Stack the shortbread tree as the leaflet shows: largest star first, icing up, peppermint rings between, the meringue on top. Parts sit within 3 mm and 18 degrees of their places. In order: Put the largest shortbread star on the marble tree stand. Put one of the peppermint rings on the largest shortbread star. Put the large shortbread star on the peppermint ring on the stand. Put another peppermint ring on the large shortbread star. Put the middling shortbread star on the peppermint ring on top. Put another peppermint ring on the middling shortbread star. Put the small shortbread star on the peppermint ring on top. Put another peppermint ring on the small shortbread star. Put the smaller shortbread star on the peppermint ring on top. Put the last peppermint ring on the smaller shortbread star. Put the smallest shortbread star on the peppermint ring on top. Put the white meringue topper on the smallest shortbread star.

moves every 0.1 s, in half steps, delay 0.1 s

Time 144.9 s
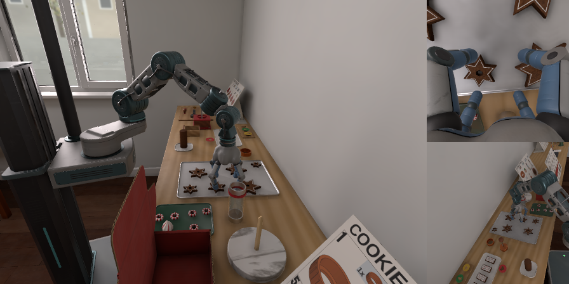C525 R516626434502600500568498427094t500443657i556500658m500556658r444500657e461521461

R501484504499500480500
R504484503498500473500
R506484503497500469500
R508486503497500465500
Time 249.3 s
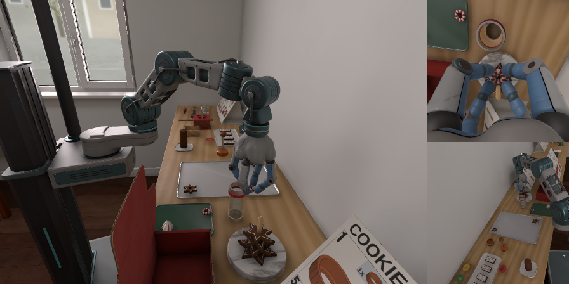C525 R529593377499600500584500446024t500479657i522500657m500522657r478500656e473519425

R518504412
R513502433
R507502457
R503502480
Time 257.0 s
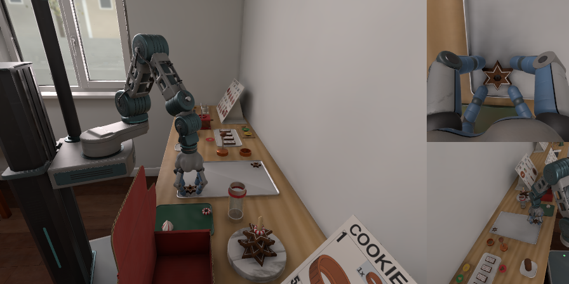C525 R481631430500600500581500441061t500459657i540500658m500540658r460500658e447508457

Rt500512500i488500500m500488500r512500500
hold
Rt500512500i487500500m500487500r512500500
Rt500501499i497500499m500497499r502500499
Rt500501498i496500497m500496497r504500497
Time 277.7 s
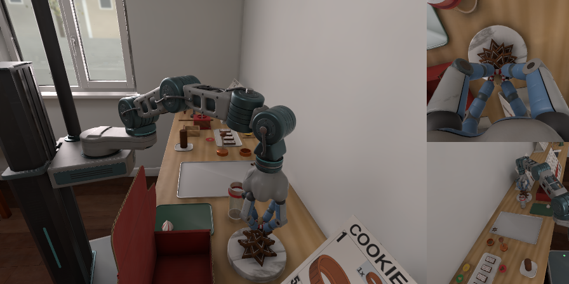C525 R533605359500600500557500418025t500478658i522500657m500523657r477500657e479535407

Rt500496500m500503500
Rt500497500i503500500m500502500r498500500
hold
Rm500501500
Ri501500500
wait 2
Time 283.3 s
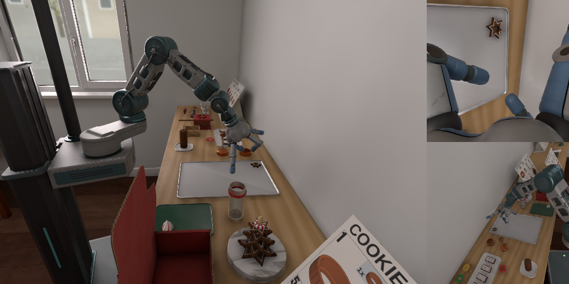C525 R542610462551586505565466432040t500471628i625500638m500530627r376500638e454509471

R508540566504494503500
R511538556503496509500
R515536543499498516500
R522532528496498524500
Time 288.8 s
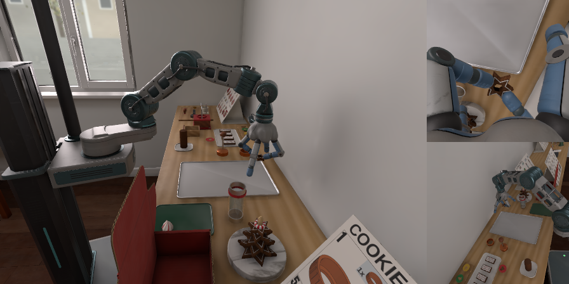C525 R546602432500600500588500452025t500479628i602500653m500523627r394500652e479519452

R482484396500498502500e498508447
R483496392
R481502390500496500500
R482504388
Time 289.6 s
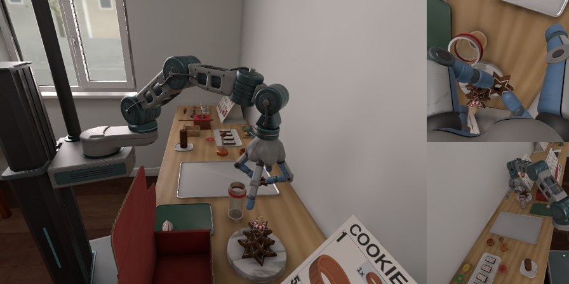C525 R538599386500600500589500455025t500479628i602500653m500523627r394500652e478523426

R482502398500498500500
R484504408
R490502436
R494502459
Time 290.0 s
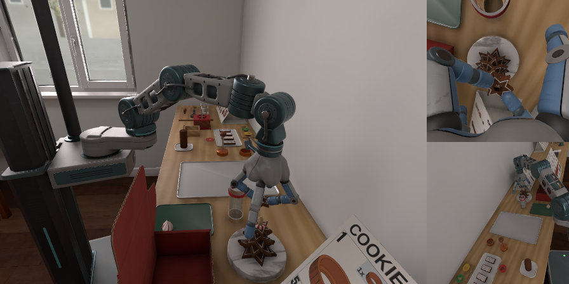C525 R534599364500600500590500456025t500479628i602500653m500523627r394500652e478529410

R497500481
hold
R500498500
hold
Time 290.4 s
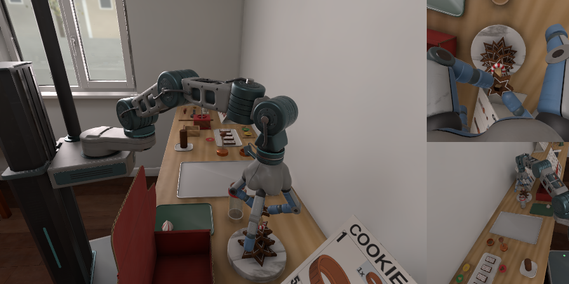C525 R533599359500600500590500456025t500479628i602500653m500523627r394500652e478530406

hold
R500506500500498500500
R500514502
R500520502500498500500
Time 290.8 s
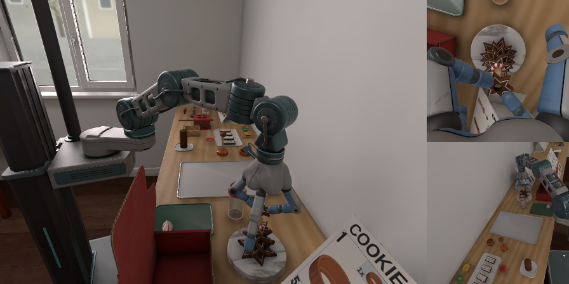C525 R533600359500600500590500457025t500479628i602500653m500523627r394500652e478531406

R500524502
R500524500
R500522500e504514503
R500520500
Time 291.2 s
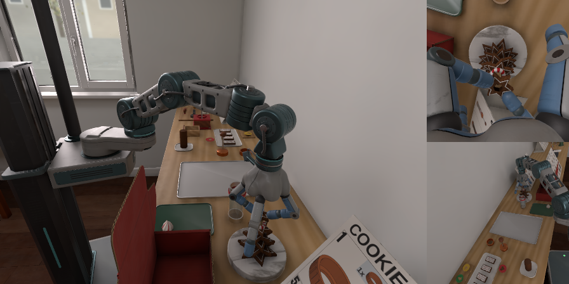C525 R533605359500600500591500458025t500479628i602500653m500523627r394500652e479532406

R500518502
R500514500
R500510500
hold
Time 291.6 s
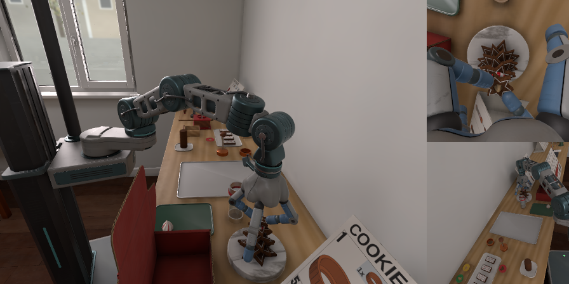C525 R533608359500600500591500458025t500479628i602500653m500523627r394500652e479534406

hold
hold
R500500500t500501499m500498498
Rt500500501m500500501
Rt500498500m500502500
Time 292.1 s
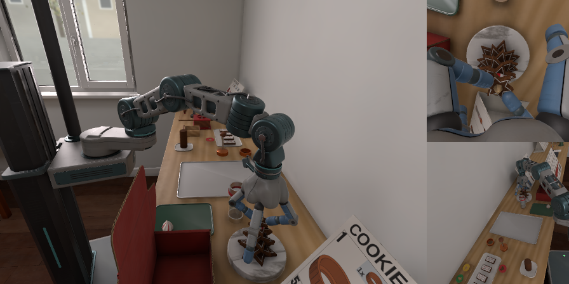C525 R533609359500600500591500458025t500478628i602500653m500523627r394500652e479534406

Rt500495500m500505500
Rt500492500i506500496m500507500r495500497
Rt500494500i513500492m500505500r489500492
Ri514500491r488500492
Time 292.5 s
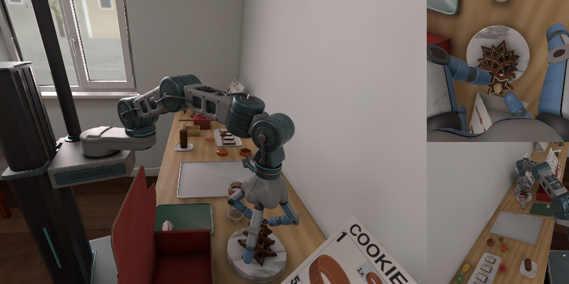C525 R533609359500600500591500458036t500472628i605500652m500528628r392500651e479534406

Ri511500492r489500492
Ri510500493r492500493
Ri507500494r494500495
Ri505500496
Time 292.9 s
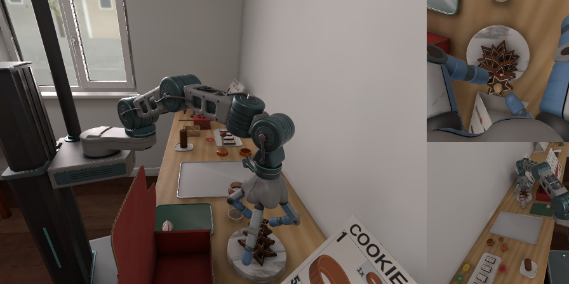C525 R533609359500600500591500458040t500470628i620500642m500529628r379500641e479534406

Ri503500498
Rr499500499
R500498500
R500490500
R500478500
R500464500
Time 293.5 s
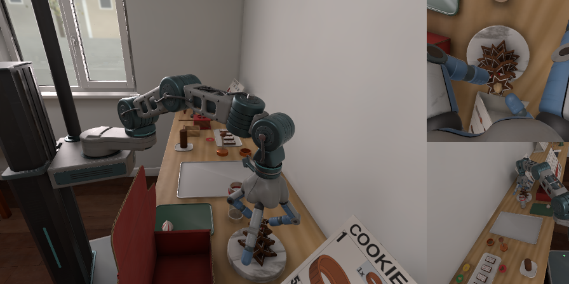C525 R533608359500600500591500458040t500470628i624500639m500529628r376500639e479534406

R500456500
R498458500
R500468500
R502484500
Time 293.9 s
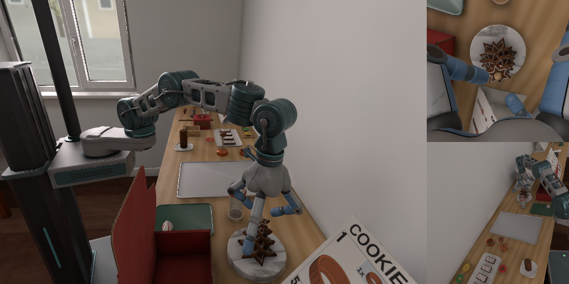C525 R533600359500600500591500458040t500470628i624500639m500529628r376500639e478531406

R500494500
hold
hold
hold
Rt500498504i499500501m500502504r501500501
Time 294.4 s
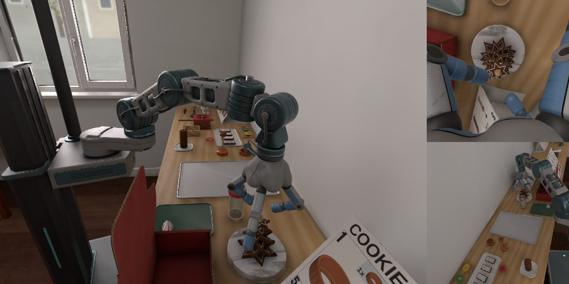C525 R533598359500600500591500458040t500470628i624500639m500529628r376500639e478530406

Rt500486518i492500506m500515518r508500506
Rt500467528i481500513m500538529r519500513
Rt500449524i474500516m500552525r525500516
Rt500453511i478500513m500544513r522500513
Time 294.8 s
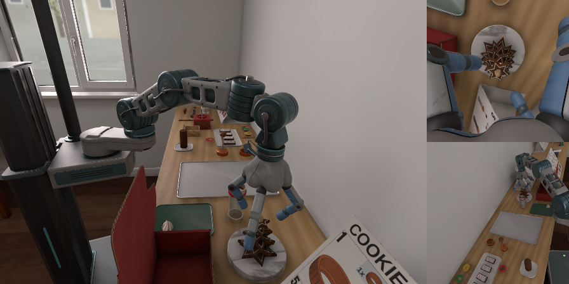C525 R533598359500600500591500458089t500446653i612500648m500553652r388500648e478530406

Rr514500507
Rt500489498m500515498
hold
Ri499500500
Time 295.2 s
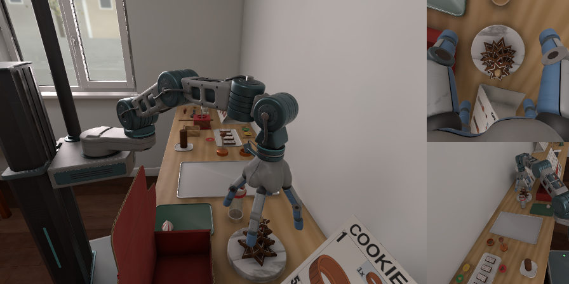C525 R533598359500600500591500458160t500407658i594500658m500590658r406500657e478530406

R495498505498498498500t500511500i488500500m500489500r512500500
R488492514497494495500t500512500i488500500r512500500
R473482532493488493500t500511500i489500500m500489500r511500500
R454474549489482490500t500510499i490500499m500490499r511500499
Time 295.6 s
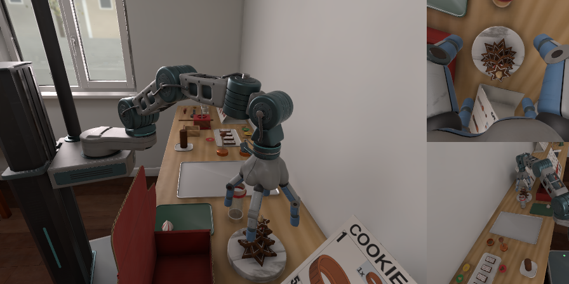C525 R531597361502600499592497460145t500418658i583500658m500582658r417500658e477528409

R436470561483476489500t500511500i490500500m500490500r511500500
R421470566479472493500t500511500i490500500m500489500r511500500
R413478563480470499500t500512500i489500500m500489500r512500500
R408490556481470507500t500511500i489500500m500489500r512500500
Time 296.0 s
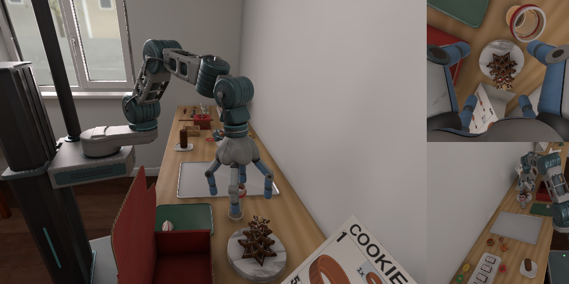C525 R518591373511599487597487479120t500431658i572500658m500571658r430500658e464512429

R406502546484470514500t500511500i490500500m500489500r512500500
R405514537487470520500t500512500i489500500m500489500r512500500
R404528527490472525500t500512500i489500500m500489500r512500500
R408544518494476527500t500512500i489500500m500488500r512500500e481498527
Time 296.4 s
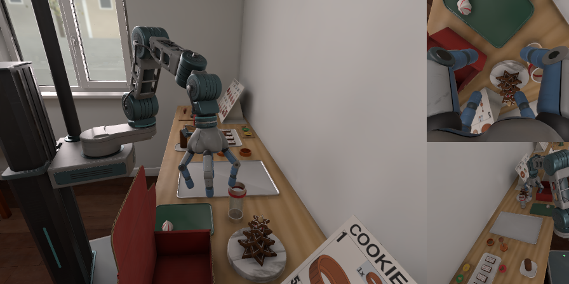C525 R498592382506597478600494502092t500446658i559500658m500557658r444500658e451503446

R415558511496478526500t500512500i488500500m500488500r512500500e492506511
R420574505496480524500t500513500i487500500m500488500r512500500e500512498
R427580499497482522500t500513500i487500500m500487500r513500500
R436578498497484520500t500506500i487500500m500487500r512500500
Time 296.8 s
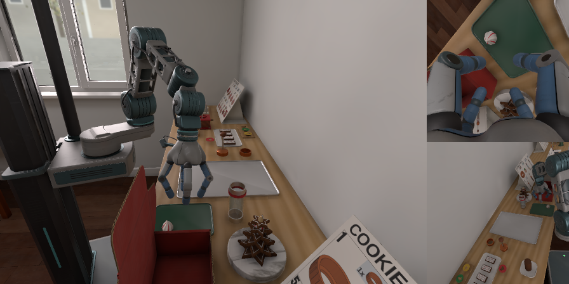C525 R480606384493597475598511518062t500462658i545500658m500543658r458500658e448503449

R450564496497488516500t500504500i493500500m500494500r506500500
R464544496498492510500i493500500m500494500r504500500
R480524497499496506500t500504499i495500499m500495499r504500499
R492510501t500501500m500497500r502500500
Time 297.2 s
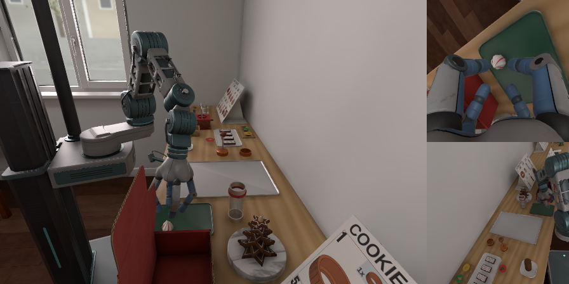C525 R470617384486595473594521526046t500468658i534500658m500533658r467500658e449506445

Rm500499500
Rt500499500
hold
R500500498
R499506494
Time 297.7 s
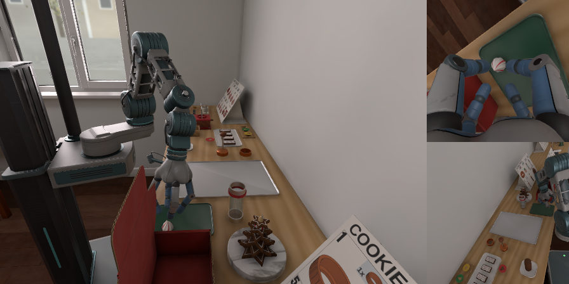C525 R469618384486595473594522526043t500469657i531500657m500531658r469500658e450507445

R496512489
R492522485
R491528482
R494530487
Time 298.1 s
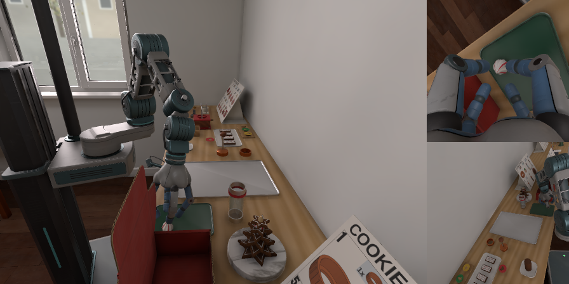C525 R468621381486595473594522526043t500469657i531500657m500531658r469500658e451508442

R497528495
R498526500
R500524500
R500516500
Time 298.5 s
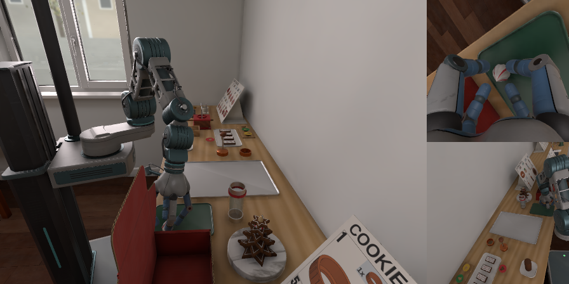C525 R467627380486595473594522526043t500469657i531500657m500531658r469500658e453511438

R500510500
R500506500
hold
hold
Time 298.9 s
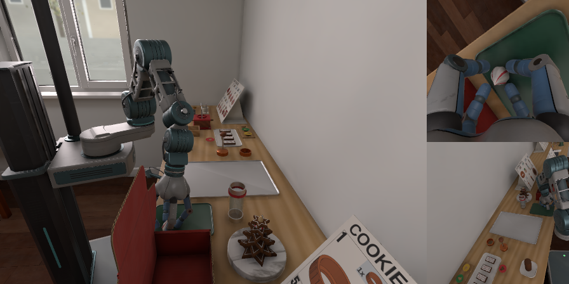C525 R467629380486595473594522526043t500469657i531500657m500531658r469500658e453512437

Rt500506500i495500500m500494500r506500500
Rt500512500i489500500m500488500r513500500
Rt500512500i489500500m500488500r513500500
Ri489500500r508500500
Rt500501499i499500499m500498499r502500499
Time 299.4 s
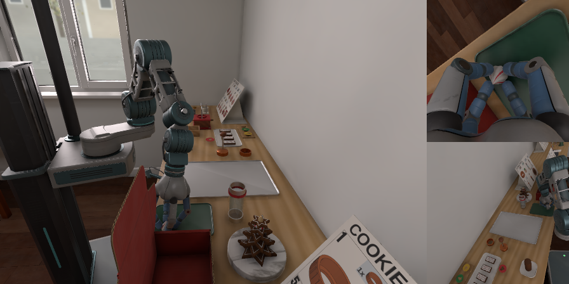C525 R467629380486595473594522526025t500478658i524500658m500523658r478500658e453512437

Rt500504498i495500497m500493497r506500497
hold
R503500507m500494497r505500497
R506500513
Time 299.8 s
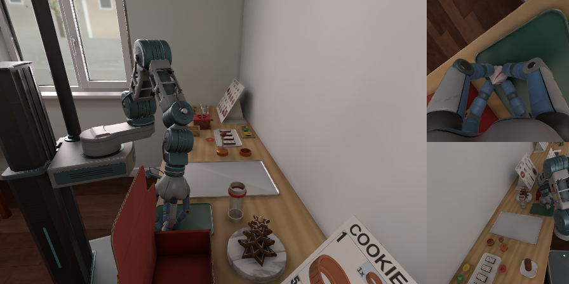C525 R467629380486595473594522526024t500479658i523500658m500522658r479500658e453512437

R513500522
R520500529
R521500534
R519500533
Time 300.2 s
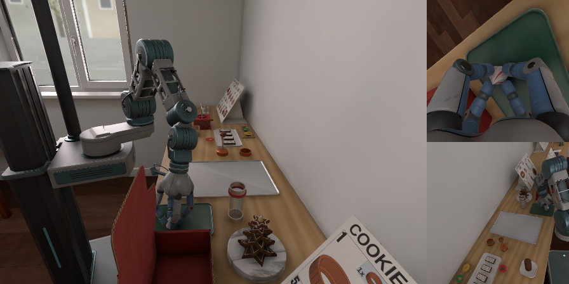C525 R471629385486595473594522526024t500479658i523500657m500522658r479500657e454512440

R516500527
R511500518t500503499i497500499m500496498r503500499
Rt500501500i499500500m500499500r501500500
R502500502t500499500i501500500m500501500r499500500
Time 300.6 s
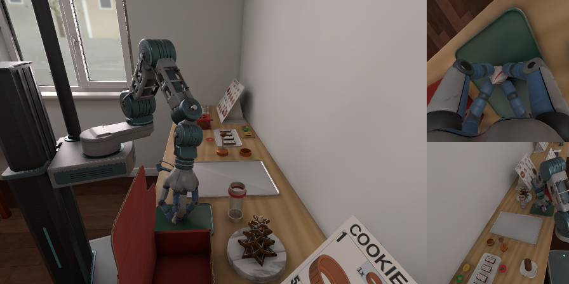C525 R474629390486595473594522526024t500479658i523500658m500522658r479500657e456512444

Rt500497500i503500500m500503500r497500500
Rt500495500i505500500m500505500r495500500
Rt500489500i509500500m500509500r490500500
Rt500492500i506500500m500507500r492500500
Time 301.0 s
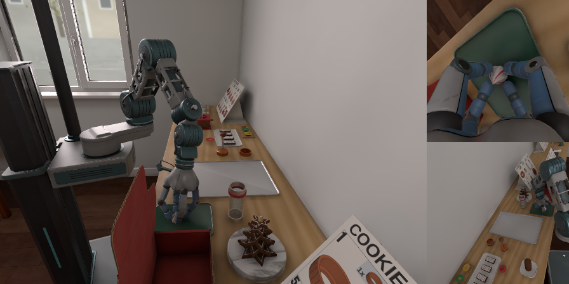C525 R474629390486595473594522526032t500474658i527500658m500526658r475500658e456512444

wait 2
Rm500502500
R500500500
R500494500m500502500
R500486500m500501500
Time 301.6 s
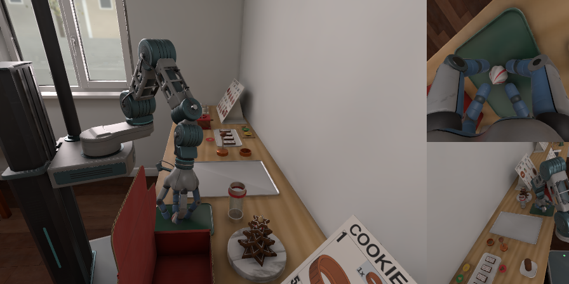C525 R474629390486595473594522526044t500468658i531500658m500532658r469500658e456511444

R500474500
R500466500m500499500
R498464498505502497500
R499468496511504494500
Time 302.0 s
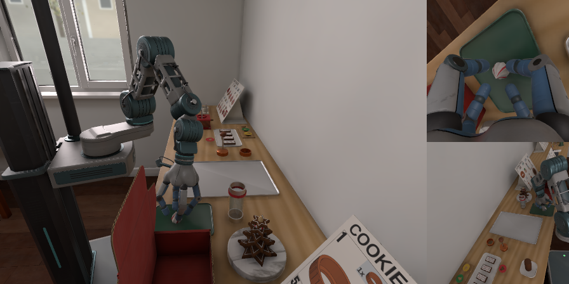C525 R474624390486595473594522526045t500468658i532500658m500532658r469500658e454509446

R495480493518508489500
R495492491525512486500
R495498491527512484500
R495500491525512486500
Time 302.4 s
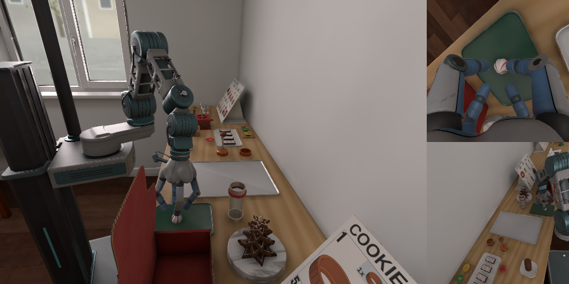C525 R473620389492598485597512523045t500468658i532500658m500532658r468500658e449506443

R497500493520510489500
R499502496513506492500
hold
R500500500502500498500
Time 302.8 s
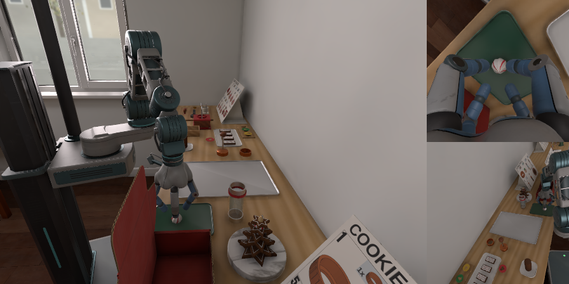C525 R473620388499600499599501517045t500468658i532500658m500532658r468500658e447506436

hold
hold
hold
R500508500
R500520502
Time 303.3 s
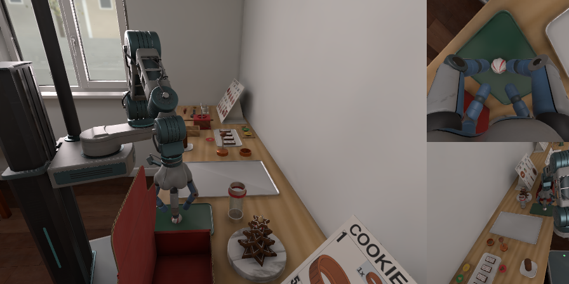C525 R473620389500600500599500517045t500468658i532500658m500532658r468500658e447506436

R499532504
R499536504
R500536502
R500530500
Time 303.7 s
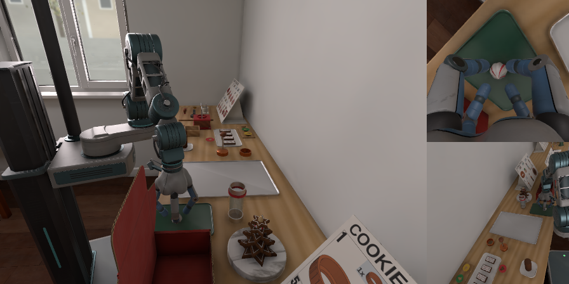C525 R473626389500600500599500517045t500468658i532500658m500532658r468500658e448509433

R500522500
R500512500
R500506500
hold
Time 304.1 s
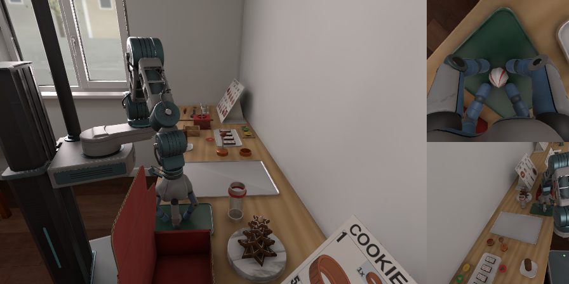C525 R473631389500600500599500517045t500468658i532500658m500532658r468500658e450511430

hold
Rt500507500i493500500m500493500r506500500
Rt500513500i487500500m500487500r512500500
Rt500514500i487500500m500487500r512500500
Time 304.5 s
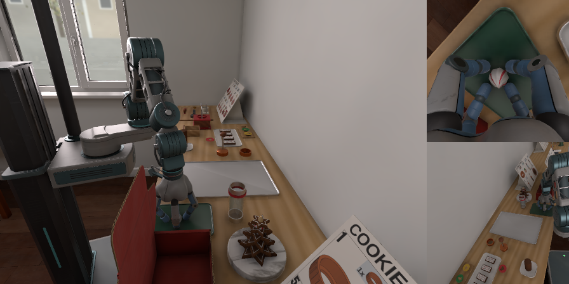C525 R473631389500600500599500517038t500472658i529500658m500528658r471500658e450511430

Rt500504499i494500499m500494499r506500499
Rt500503497i496500497m500495497r504500497
Rm500495496
hold
